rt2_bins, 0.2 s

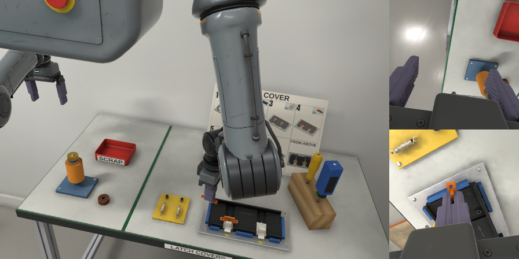R 227 -276 879, 0 0 -100, 96 -27 0, 3. L 360 308 1049, 0 -6 -100, -1 -100 6, 94. Base. Camera -504 -308 1614, 82 11 -56, 19 -98 8

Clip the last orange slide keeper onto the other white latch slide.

0 120 93 128 128 128 143 255 128 128 128 128 128 128 0 128 128 128
